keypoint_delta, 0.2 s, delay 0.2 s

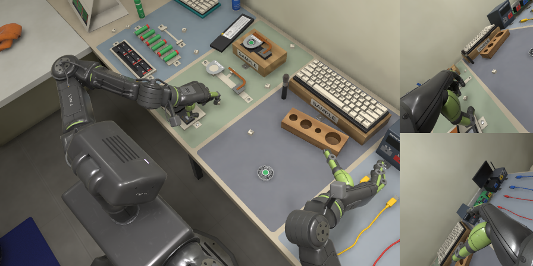R 249 782 399, 15 24 96, 95 24 -20, 96, tips 15 -12 123, 21 106 124, 4 106 125, -13 107 122, -28 104 102. L -96 980 706, 22 97 12, -86 25 -44, 36, tips 15 -12 113, 15 -83 116, 6 -44 74, -10 -40 66, -21 -39 60. Base. Camera 1067, -10 84 53, 99 12 0

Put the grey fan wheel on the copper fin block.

R501500500499500500499500500 L561506429508498497503500487t500501499i500501497m500500500r500499500l500500500 B500500500
